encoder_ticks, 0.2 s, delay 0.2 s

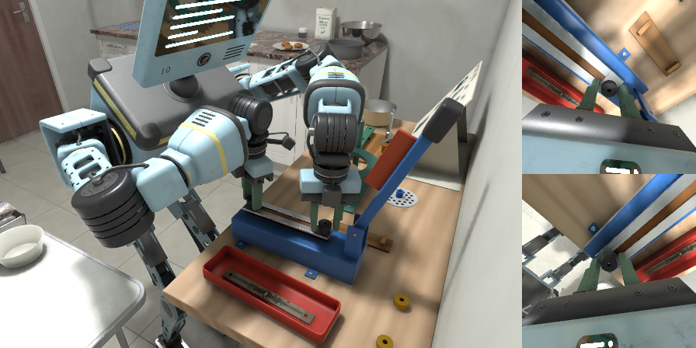R joints 133 19 -78 112 -76 101 -157, 403 -32 949, 0 0 -100, 95 -31 0, 35. L joints 152 3 -116 67 -54 81 6, 578 4 950, 0 0 -100, 75 66 0, 35. Torso joints 304. Base. Camera 874 -506 1434, -58 62 -53, 74 68 -1
3557,2267,1162,3323,1179,3194,264,35,3782,2079,727,2809,1437,2972,2116,35,304,0,0,2048

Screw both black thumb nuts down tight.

3557,2266,1162,3323,1178,3194,265,22,3782,2079,727,2809,1436,2972,2117,22,304,0,0,2048
